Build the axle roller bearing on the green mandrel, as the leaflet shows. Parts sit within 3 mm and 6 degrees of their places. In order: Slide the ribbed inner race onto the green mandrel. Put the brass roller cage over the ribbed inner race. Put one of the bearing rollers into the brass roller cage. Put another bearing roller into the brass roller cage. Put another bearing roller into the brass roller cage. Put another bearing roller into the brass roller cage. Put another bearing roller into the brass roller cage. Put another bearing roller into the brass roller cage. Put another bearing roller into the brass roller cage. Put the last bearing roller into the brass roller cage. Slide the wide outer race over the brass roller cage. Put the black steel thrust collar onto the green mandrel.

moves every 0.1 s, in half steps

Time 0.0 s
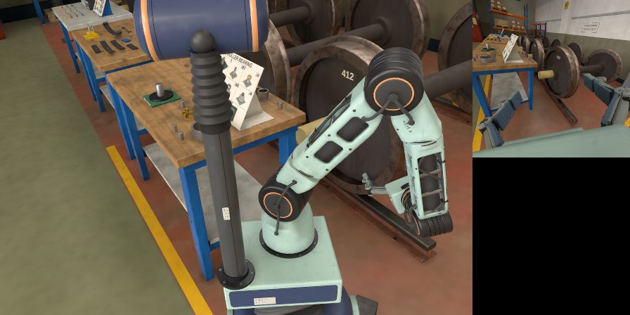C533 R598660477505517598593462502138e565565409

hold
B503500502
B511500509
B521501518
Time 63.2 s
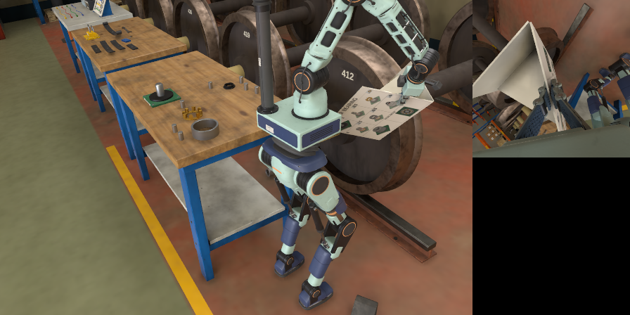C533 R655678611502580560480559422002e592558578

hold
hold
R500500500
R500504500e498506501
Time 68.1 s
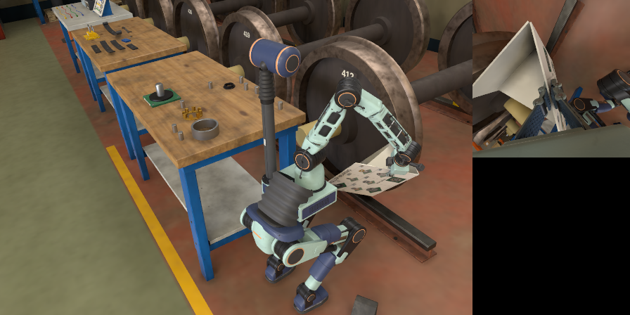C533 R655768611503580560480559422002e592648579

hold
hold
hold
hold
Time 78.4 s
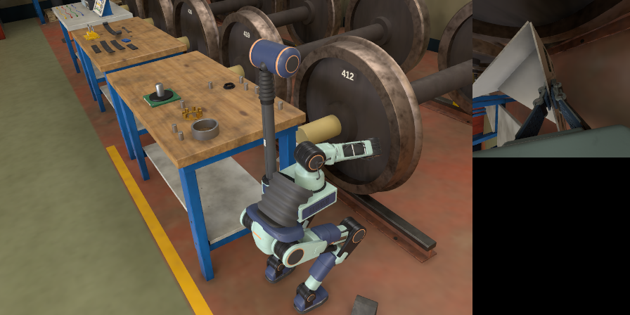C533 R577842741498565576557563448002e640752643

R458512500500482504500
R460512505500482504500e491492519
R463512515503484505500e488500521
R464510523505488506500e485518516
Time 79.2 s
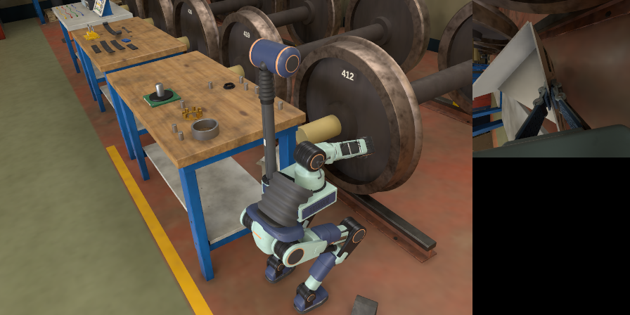C533 R561847749478563575563568461002e634755651

R478504528506498504500e485528507
R479504525506498504500e484528508
R483502521506498504500e488522503
R490502516e490520502
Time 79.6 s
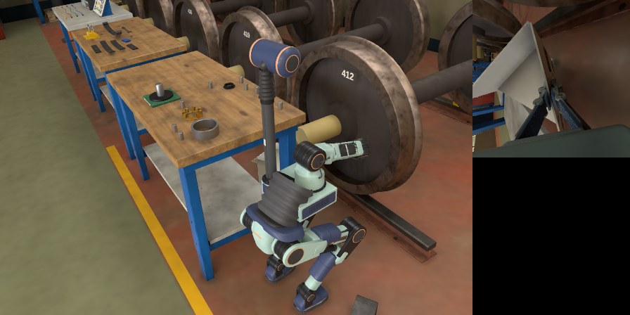C533 R557849755476560576562570465002e631759654

R493500508e495516498
R499498503503500501500e498510496
Re501510493
Re501510493
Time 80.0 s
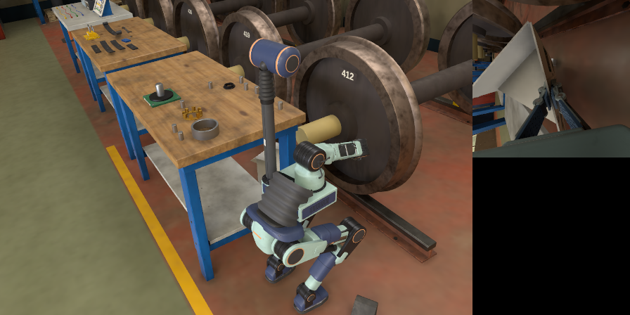C533 R556849756476560577562570465002e630760655

Re501510493
Re501510493
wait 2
R499498498503498503500
R497500499503494503500
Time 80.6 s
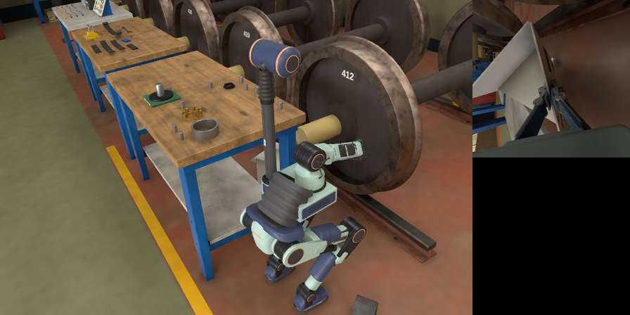C533 R556849755475559576562571466002e630760654

R493502510503496503500
R488502521
R484500527505502502500
R483498530504504500500
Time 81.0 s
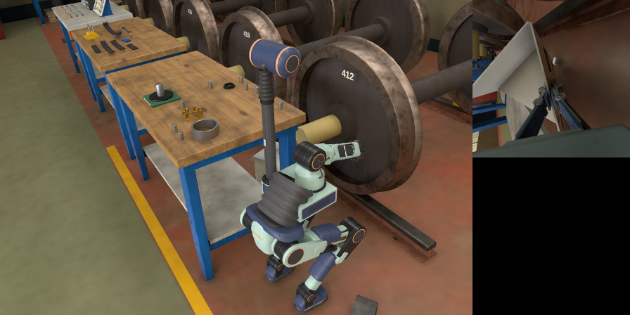C533 R553850760474558577562571467002e628762656

R481498531504506500500
R478496534506506499500
R479494536505506497500
R474492539505506497500
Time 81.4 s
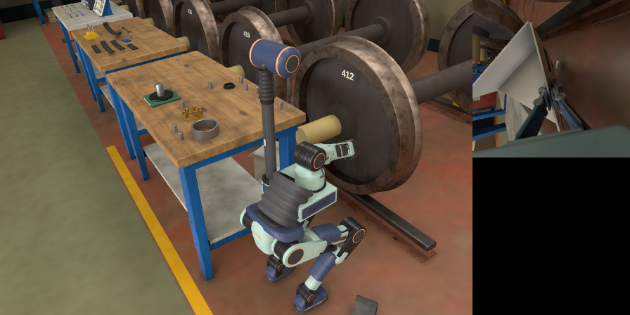C533 R548849768480557579562570465002e621764662

R472488539505508497500
R473488537505508497500
R472480539505508496500
R474476539505506496500
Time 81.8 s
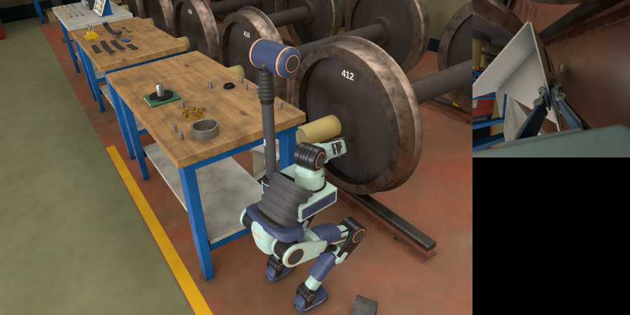C533 R542846776488557581563568462002e612765670

R474468539506504493500e460478538
R475466538506504493500e460474538
R474460534504502494500e466476531
R477458532503500492500e470476527
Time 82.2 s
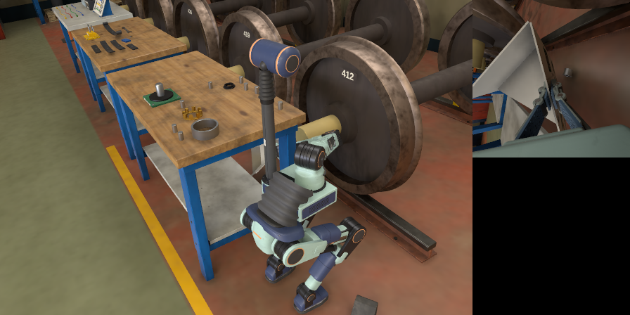C533 R537840784494557582566564461002e603758678

R477454531505500491500e473474523
R478452530504500494500e471474524
R478450528503498497500e478470519
R479450527503498497500e476468520
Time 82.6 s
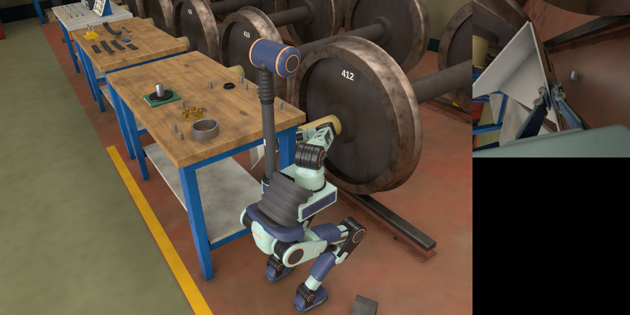C533 R532830790497557582570560461002e596750684

R480458524499500498500e475472518
R481466522496502502500e476476515
R493486514494506507500e483492510
R503512505493508510500e489510505
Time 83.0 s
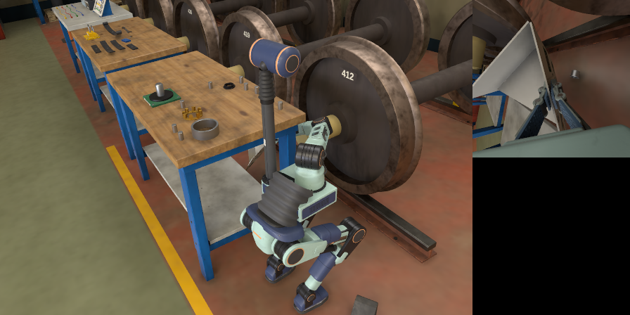C533 R529824795498562578568558455002e591744687

R509526500492510512500e496518500
R511530499492512512500e495522498
R513530499493512510500e493522499
R509528500493512510500e491520500
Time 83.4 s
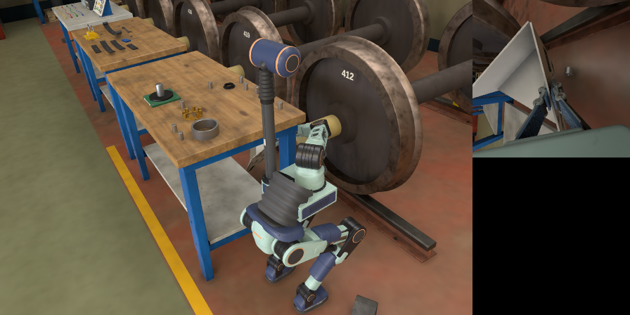C533 R531831794500568573559559445002e589748687

R506518508495512509500e481514507
R502516514494512507500e473512508
R497520517497510508500e470518507
R497528517498508510500e473524504
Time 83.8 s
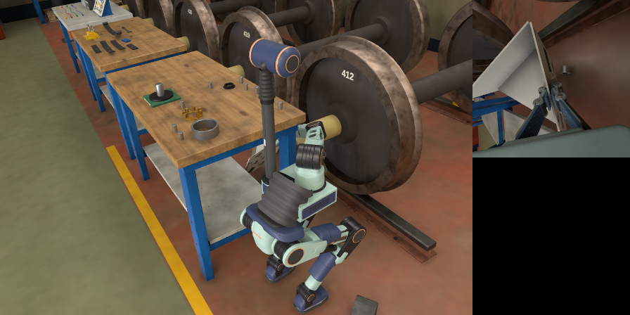C533 R531836798502572569551559437002e584750688

R500530515499506512500e482526499
R501530511499504512500e486526498
R503528507501504511500e490524498
R505528506502504508500e490522498
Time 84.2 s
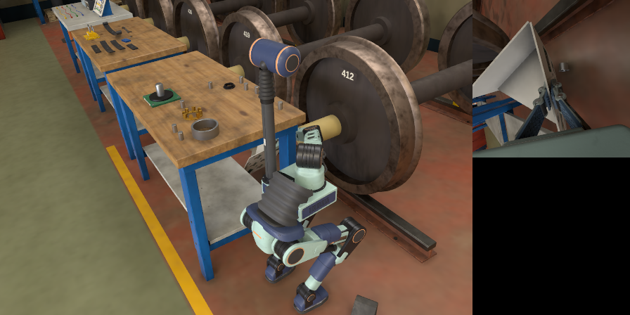C533 R531843800499574567545560434002e580755688

R505522506501502506500e493520499
R502518504501502506500e495516498
R503508501e500510500
Re502504499
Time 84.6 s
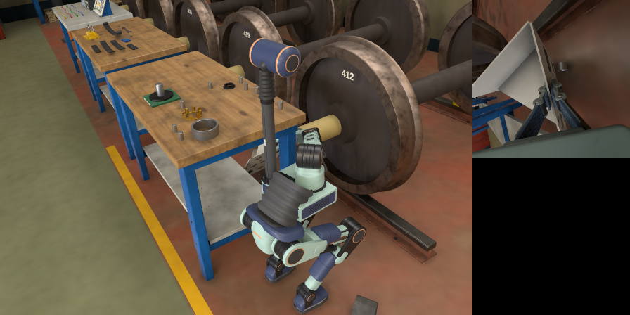C533 R532847800498575566541561432002e578758687

R500498500
hold
hold
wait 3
R499496503
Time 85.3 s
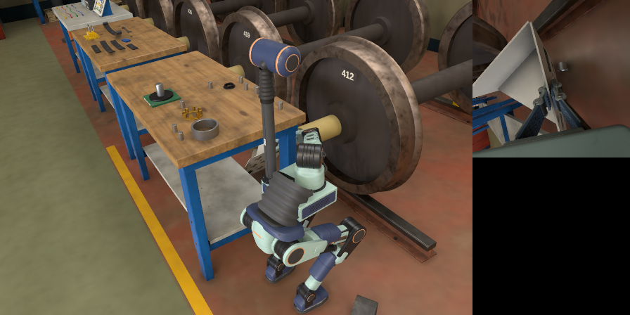C533 R532847800498575566541561432002e578758687

hold
hold
R501498502
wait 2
R500498500501500502500
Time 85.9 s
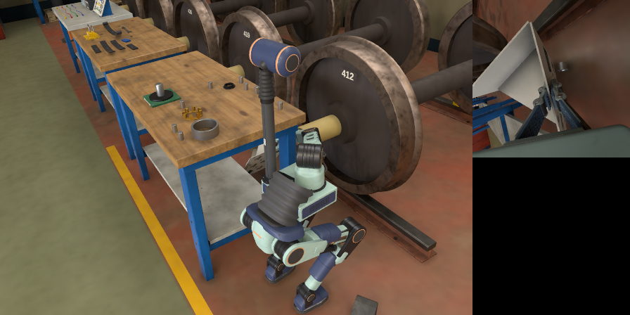C533 R532847801498575566541561432002e578758687

R501496497
R503492497500502500500
R505492496497504499500
R504492494498504501500
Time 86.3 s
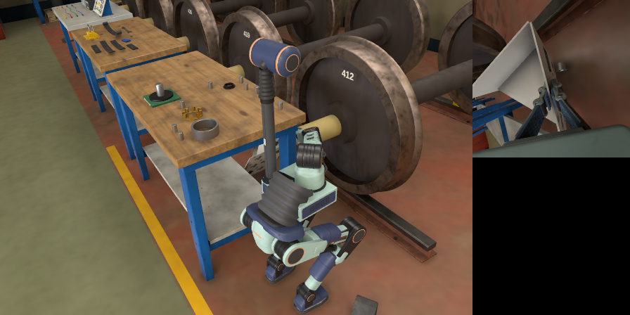C533 R533846800499577564541559430002e578757688

R506490493500504500500
R506492493499504498500
R504492494497502499500
R503492492498502501500
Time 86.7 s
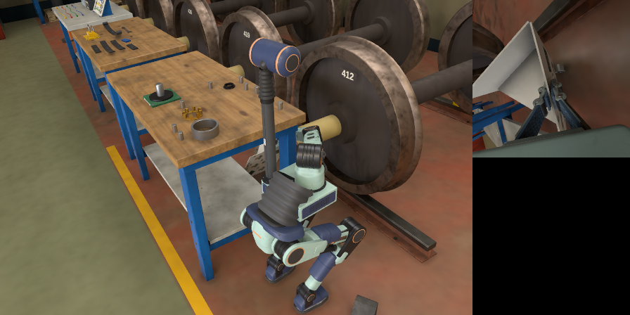C533 R534845798501578563539557428002e579755688

R507492490496504500500
R507492490
R505492491495502498500
R504492494497502497500
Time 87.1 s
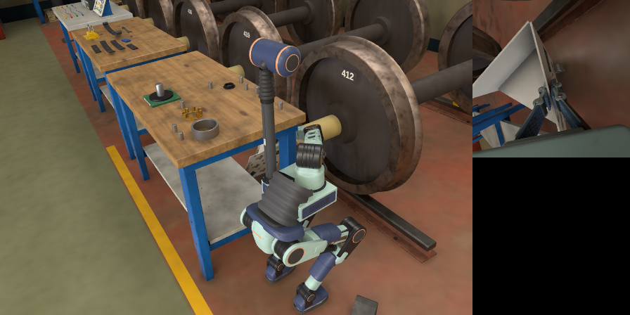C533 R535843796503580559538554425002e580754688

R504490494499502498500
R503492492500502500500
R506492493498502501500
R506494493497502499500
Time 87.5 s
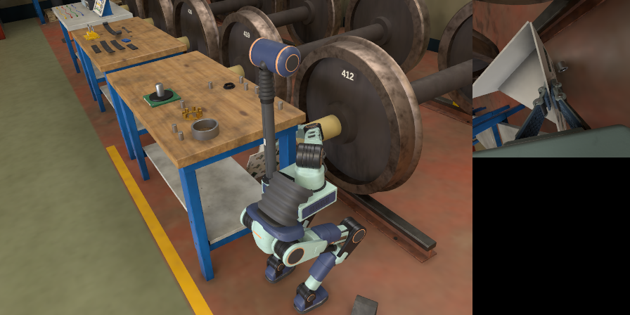C533 R536842794505582557538551423002e581752688

R504492494499502498500
R503492492500502500500
R504492494500502500500
R503496497500500500500
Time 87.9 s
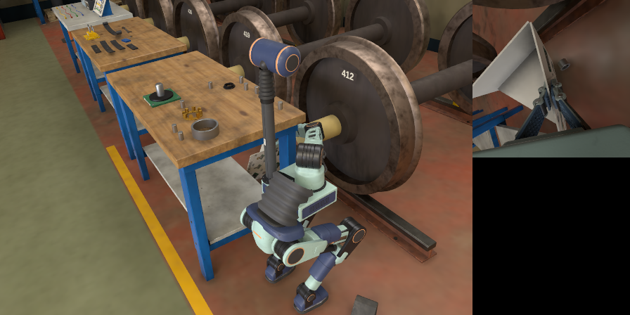C533 R537841793507583555537549421002e582751688

hold
R500498500
hold
hold
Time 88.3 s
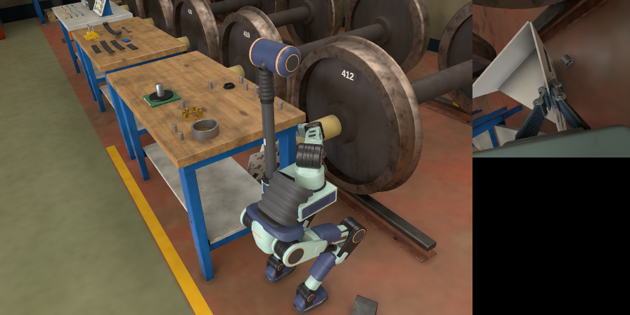C533 R537840792507583555538549421002e582751689

hold
hold
hold
hold
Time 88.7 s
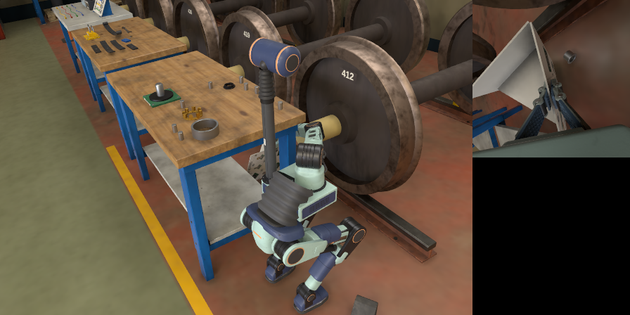C533 R537840792507583555538549421002e582751688

hold
hold
hold
hold
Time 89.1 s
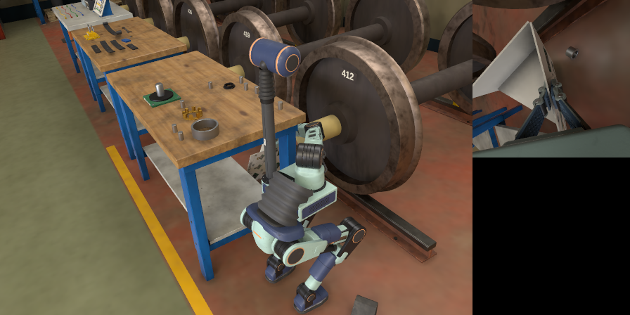C533 R537840792507583555538549421002e582751688

hold
hold
hold
hold
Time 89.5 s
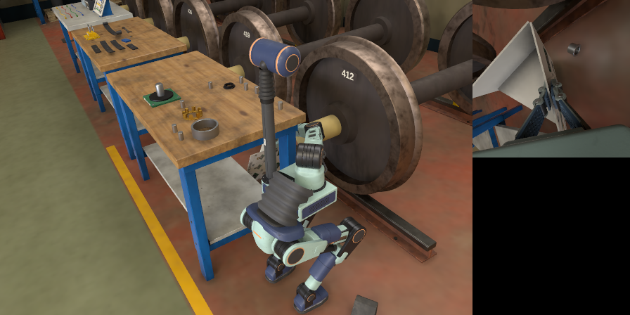C533 R537840792507583555538549421002e582751688

hold
hold
hold
hold
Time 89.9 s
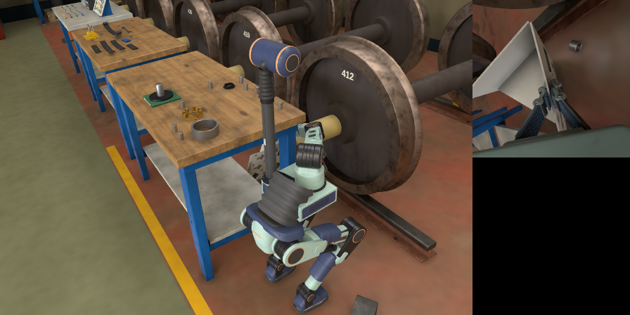C533 R537840792507583555538549421002e582751688

hold
hold
hold
hold
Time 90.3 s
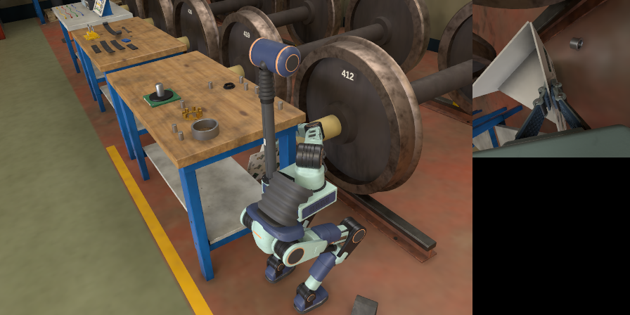C533 R537840792507583555538549421002e582751688

hold
hold
hold
hold
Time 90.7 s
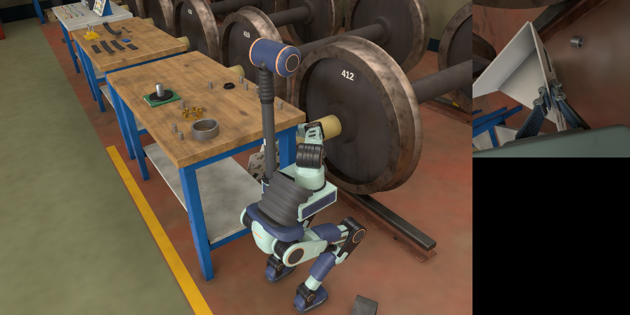C533 R537840792507583555538549421002e582751688

hold
hold
hold
hold
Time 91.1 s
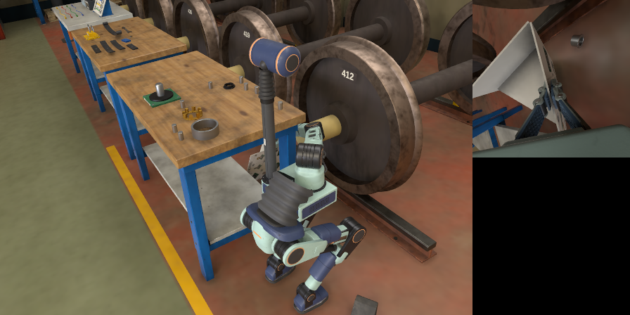C533 R537840792507583555538549421002e582751688

hold
hold
R503492501502502499500
R504488500
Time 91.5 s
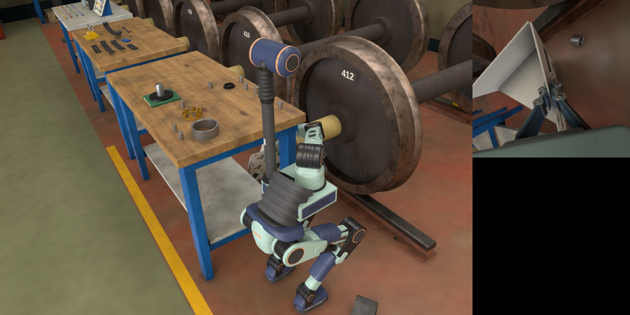C533 R537840792508583555537548421002e582750689

R504484500502502499500
R505482502
R505480502501502497500
R510478502
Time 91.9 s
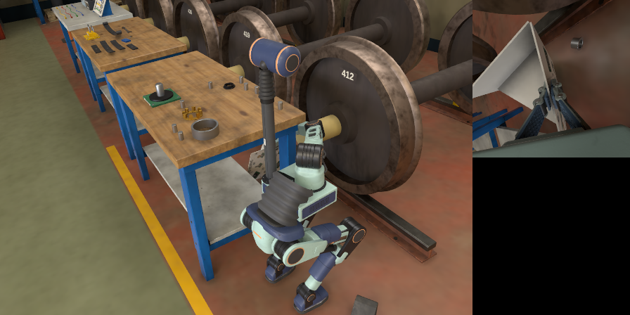C533 R538837792510584554537547420002e582748689

R510478502503502497500
R512478501503504497500
R513478499501504497500
R515474500499504498500
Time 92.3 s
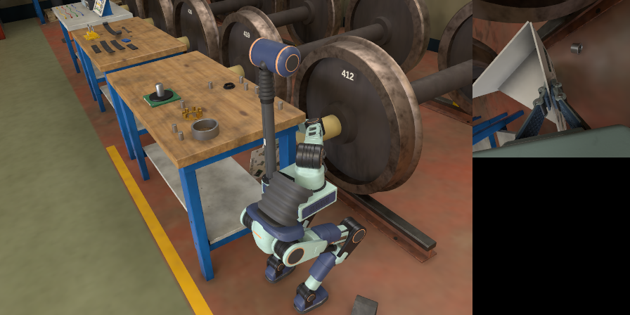C533 R541832793513583554536546419002e583745689

R519476502501506497500
R521480503501506497500
R523480503501506497500
R526478504502508499500
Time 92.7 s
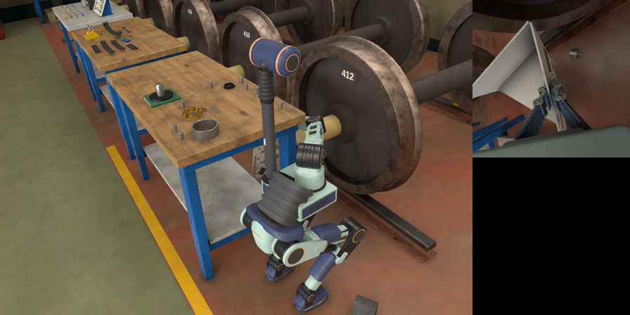C533 R545828793518584552534544417002e584742690

R526480504502508499500
R528482505499508498500
R528482505501508497500
R523482503501508497500
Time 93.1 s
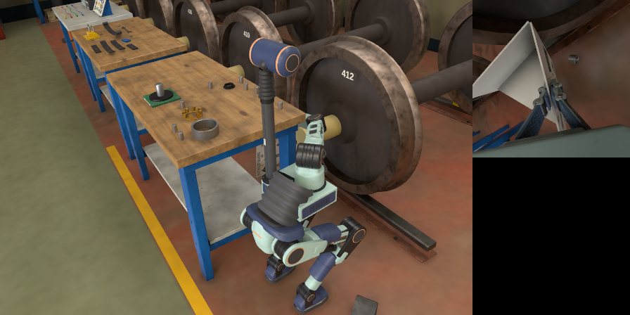C533 R551824794521584549530543415002e584740690

R515486500501506497500
R504492500501506497500
R496508500502506499500
R491522500501506502500
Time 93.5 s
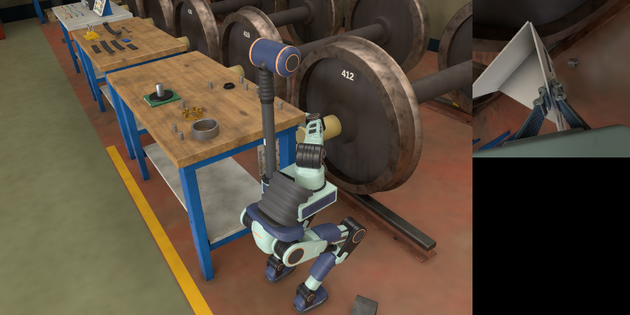C533 R553823794526584548525542413002e582740690

R490528498502504504500
R492526497500504504500
R495526494497506503500
R497524493496506502500
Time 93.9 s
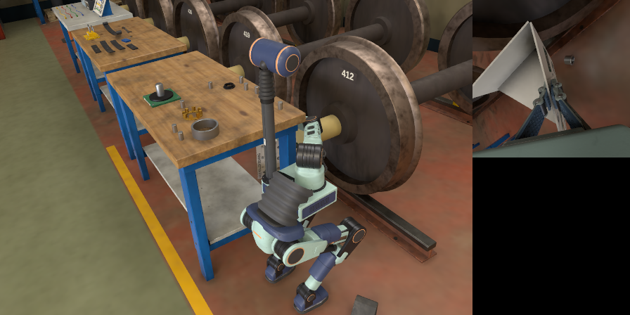C533 R551830793525586544521540411002e579744691

R500518491496504502500
R504512489496502500500
R505506491496502500500
R505502491496502500500
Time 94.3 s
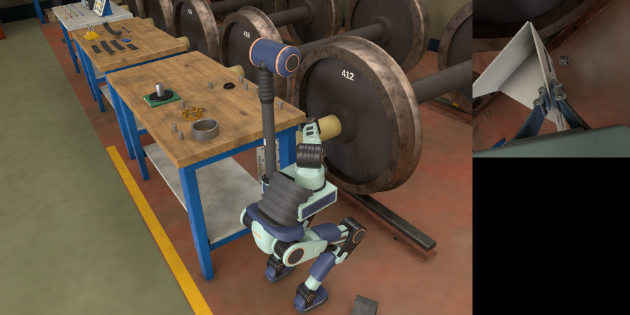C533 R552833791526588540518536408002e577745691

R506500493496500500500
R506498493496500500500
R504496494496500500500
R503494497
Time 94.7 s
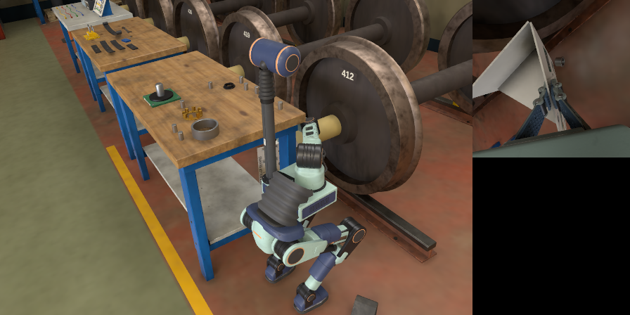C533 R553833789526590535518531407002e576745691

R502496499
R502498499
R500498500500500500500
hold
